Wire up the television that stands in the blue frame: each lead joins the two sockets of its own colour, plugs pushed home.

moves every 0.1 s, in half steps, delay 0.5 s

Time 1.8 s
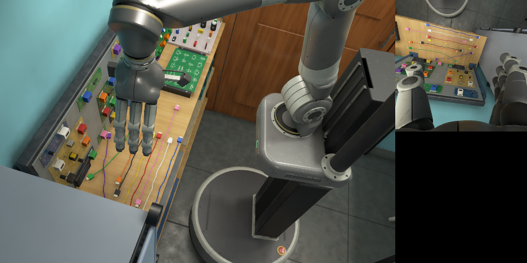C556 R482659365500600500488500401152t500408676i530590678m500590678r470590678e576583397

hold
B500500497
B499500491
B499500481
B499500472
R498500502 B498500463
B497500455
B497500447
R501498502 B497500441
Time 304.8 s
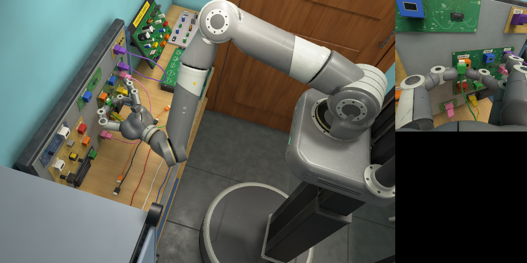C556 R449718416421504561561500579013t500481657i530595676m500517661r470605672e528633424

R487500511i500502499m500495498r500504497
R485500512i500504498m500496499r500505497
R487500511i500505498r500506496
R493500505t500502499i500505498
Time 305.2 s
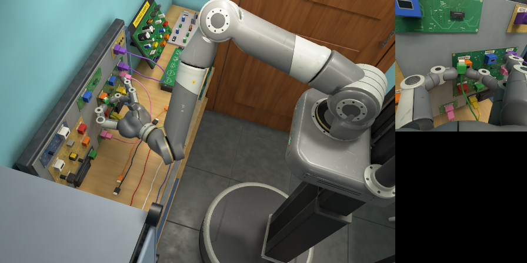C556 R447718418421506561561500579013t500481657i530595676m500517661r470605672e528632424

R507498495i500504498m500497501r500505496
R519498487i500503498
R516498490r500503498
Ri500502499m500496499
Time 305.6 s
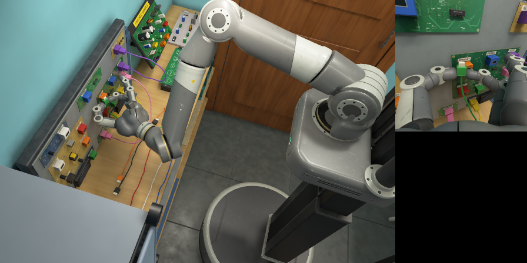C556 R445718419421507561561500579013t500481657i530597675m500517658r470606672e528631423

R502500499i500502499
hold
R500502500499500498500m500495498
R501508504491498486500t500504498i500497501m500492497r500499501
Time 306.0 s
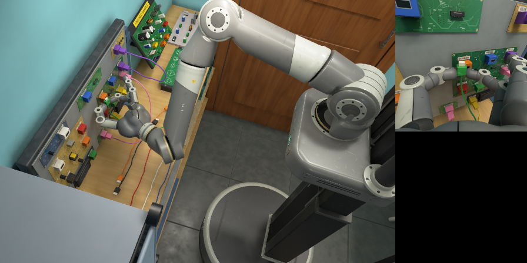C556 R446718418421507561561500579014t500480657i530602673m500518660r470608670e528631424

R504514505480496473500t500505498i500495503r500497502
R507516506474494465500i500493503r500497502
R507520508473494461500i500494503r500497502
R507520506473494461500r500497502
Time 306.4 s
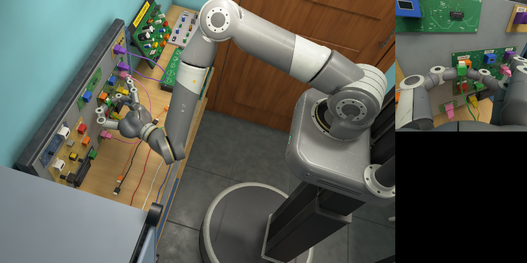C556 R447718417421506561561500579014t500480657i530604672m500518660r470613667e528631424

R506520504473494461500
R507520506473494461500e537450527
R504516505474494465500e532464524
R497512503484496478500
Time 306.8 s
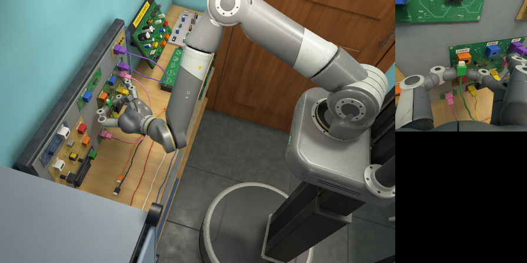C556 R448722418423532556559500581013t500481657i530598674m500517660r470610669e531621426

R490506502i500499501r500498501
R484504504
R479498508
R486492507i500499500r500497501
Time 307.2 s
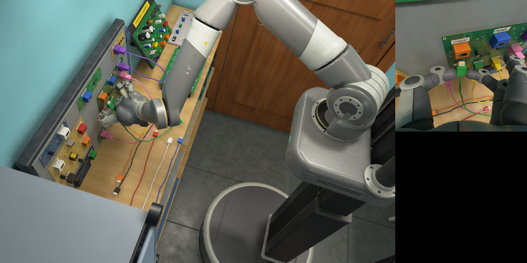C556 R450727419435562544555500583013t500481657i530596676m500517660r470608670e539608431

R494490502
R505490496500498500500r500496502
R511490494500496500500r500495503
R513490495
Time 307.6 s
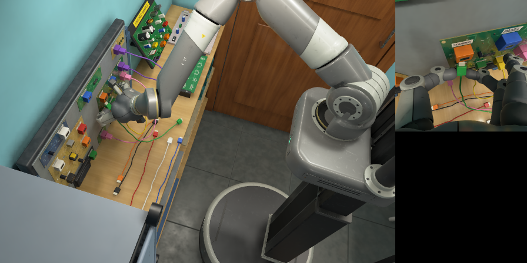C556 R447728420438568540554500584013t500481657i530595676m500517660r470606672e541607432

R514488497500496500500
R510488498
R506488498500496500500
R502488499
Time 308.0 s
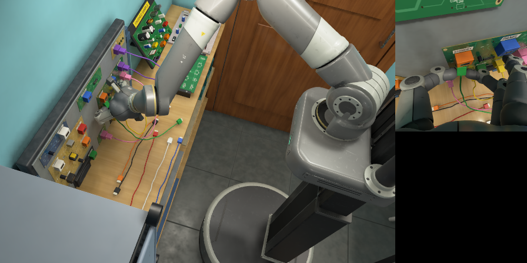C556 R446726420438568539553500585013t500481657i530594676m500517660r470602673e541605432

R500486500500496500500
R500486500
R501488502501498504500
R499494504509496514500
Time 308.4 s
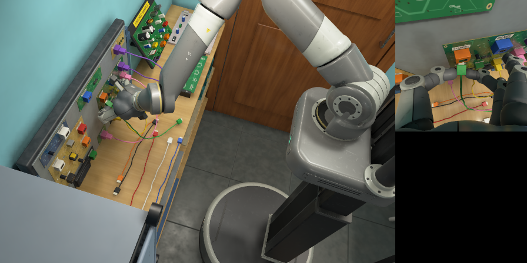C556 R449724419437568537551500586013t500481657i530594676m500517660r470598675e543602433

R501498502515496524500
R500500500515496531500e486550520
R500500500516496532500
R501498502516496532500
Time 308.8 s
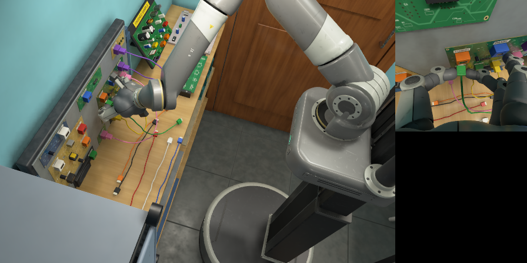C556 R449721419436568536549500587013t500481657i530594676m500517660r470598676e545600433

R500498500516496532500
R500500500517498534500
R500502500514498533500
R506502498509498520500
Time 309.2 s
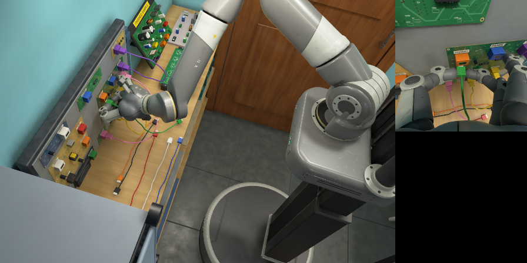C556 R448720420424551540546500589013t500481657i530594676m500517660r470598676e544606436

R512502498
R510502498
hold
hold
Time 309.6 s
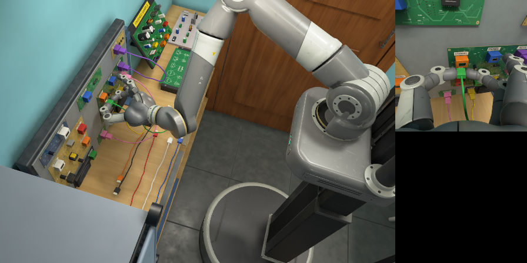C556 R448720420413526543544500590013t500481657i530594676m500517660r470598676e540619438

hold
R510500488t500506497i500503499m500489495r500502499
R520500473500498500500t500513493i500506497m500479488r500504497
R519504453500496500500t500519488m500469479
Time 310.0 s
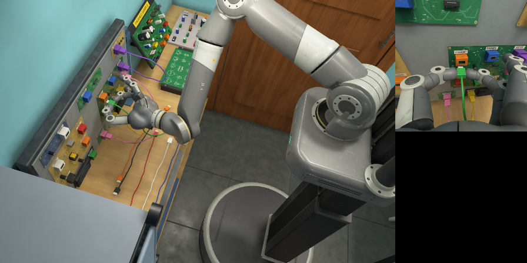C556 R450720420412519543543500590013t500481657i530594676m500517660r470598676e539626440

R509506433500494500500t500520487i500501499m500468478r500501499
R494508415500492500500t500521487i500498501m500468478r500496502
R483510406500492500500i500496502r500494503
R477520408500494500500
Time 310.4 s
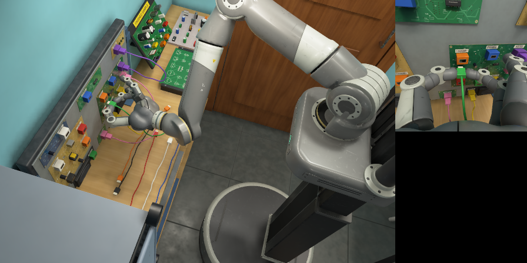C556 R451720419412519543543500590013t500481657i530595676m500517660r470598675e539626440

R477532413500494500500
R479552425500494500500
R484568438
R489582459500496500500
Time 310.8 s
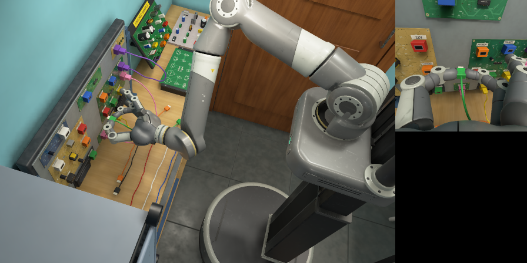C556 R452721404410519538539500592011t500482657i530598674m500516660r470600674e535631436

R494590477
R500590489
R508584497
R525568497
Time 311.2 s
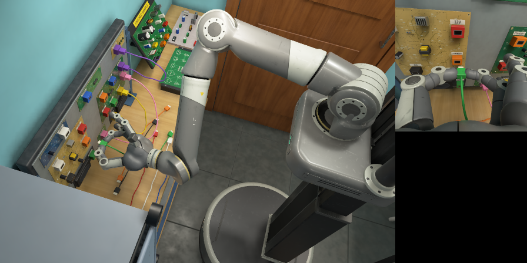C556 R447731383408519534535500594011t500482657i530596676m500516660r470596676e528642425

R542552498
R550528503e510526509
R547508513
R522496526
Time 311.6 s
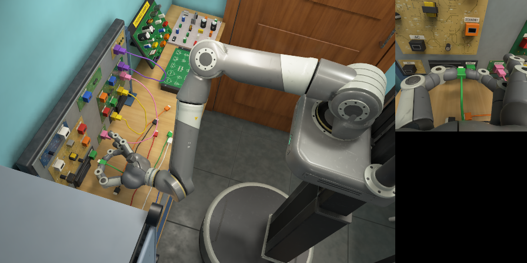C556 R446750378408519533534500594011t500482657i530596676m500516660r470596676e525659416

R490490536498498501500
R459490534
R442494528
R446498520
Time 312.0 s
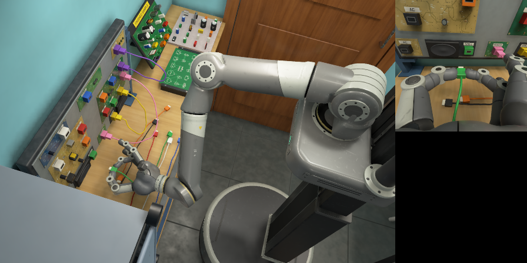C556 R455760379408519533534500594011t500482657i530596676m500516660r470596676e527669416

R458498513
R479498506
hold
R500500500
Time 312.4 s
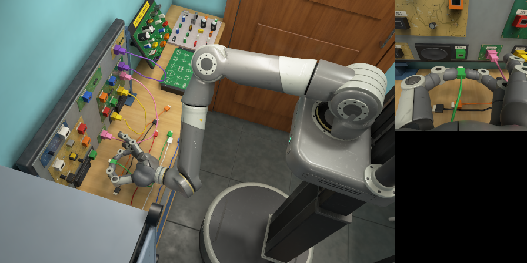C556 R452758385407519532533501594011t500482657i530596676m500516660r470596676e527665419

hold
hold
hold
hold
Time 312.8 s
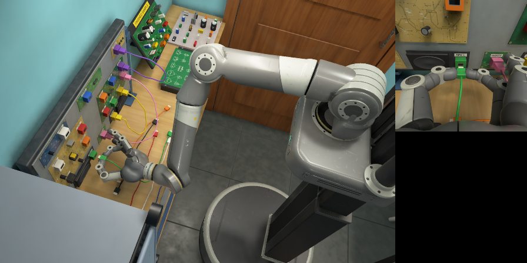C556 R443758388407519532533501594011t500482657i530596676m500516660r470596676e526662417

hold
hold
hold
hold
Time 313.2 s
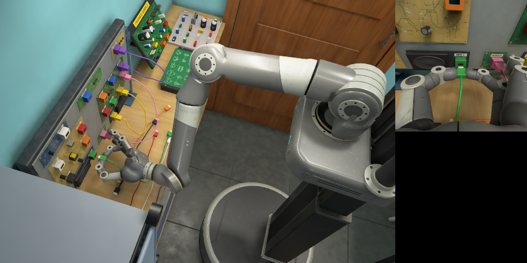C556 R443758388407519532533501594011t500482657i530596676m500516660r470596676e526662417

hold
hold
hold
hold
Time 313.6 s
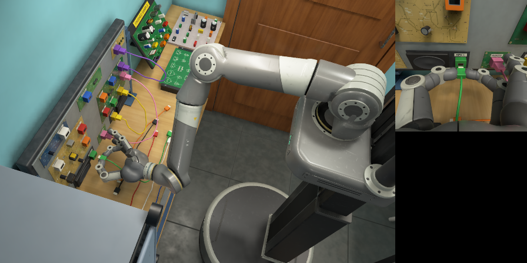C556 R443758388407519532533500594011t500482657i530596676m500516660r470596676e526662417

hold
hold
R494500502501502496500
R491502503499502492500
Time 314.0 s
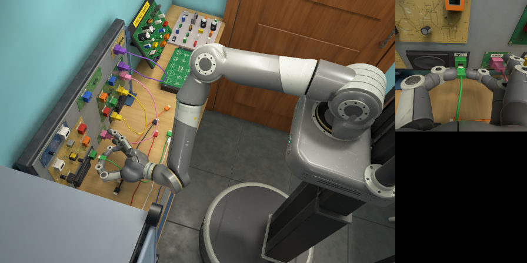C556 R443758388407519532533500594011t500482657i530596676m500516660r470596676e526662417

R488500502500502494500
R491500503
R492500503
R491500503
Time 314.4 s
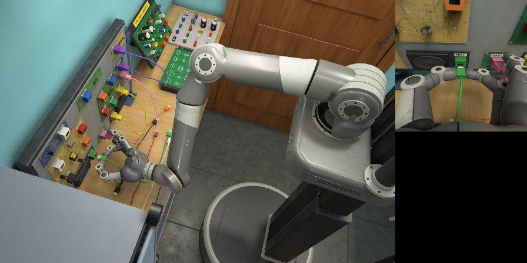C556 R443758388407519532533500594011t500482657i530596676m500516660r470596676e526662417

R489500504
R489500504
R484500504
R481500505
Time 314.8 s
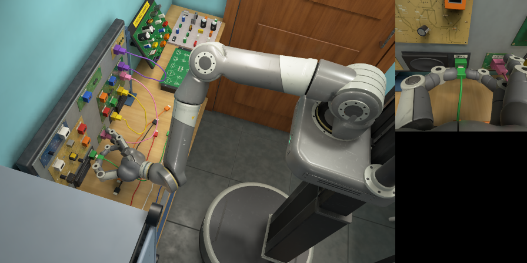C556 R441758389409523534534499594011t500482657i530596676m500516660r470596676e525660416

R481500507
R481500507
R481500507
R475500507
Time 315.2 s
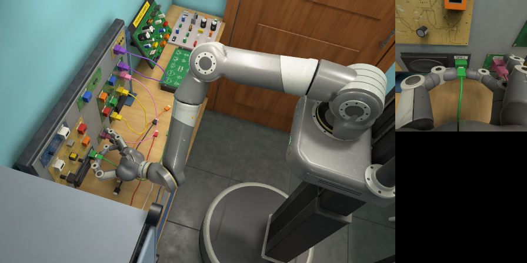C556 R440758389409523533534499594011t500482657i530596676m500516660r470596676e525660415

R471500508
R469500509
R466500512
R464500513
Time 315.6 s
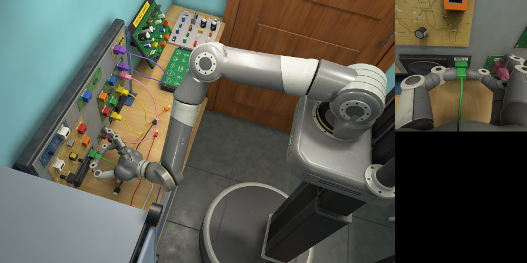C556 R438758389409523533534499594011t500482656i530596676m500517660r470596676e525660415

R464500513t500518491i500499501m500465479r500499500
R468500512
R484500508e499494496
R498500505e500496500
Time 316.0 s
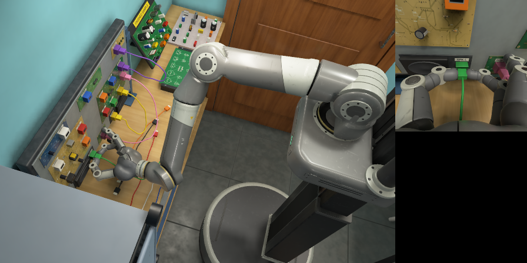C556 R438758389409524533534499594012t500483655i530596676m500518658r470596676e524659414

R499500503e500498500
R497500503t500519489i500499500
hold
hold
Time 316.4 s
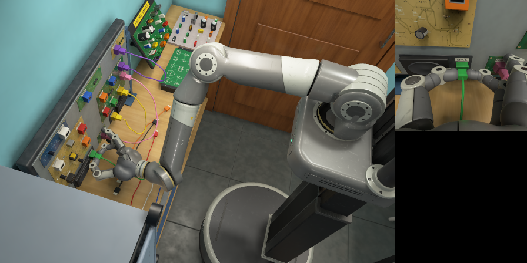C556 R438758389409524533534499594012t500483655i530596676m500518658r470594676e524660414

R500500500500500500500
hold
Rt500520487
hold
Rt500513493m500478488
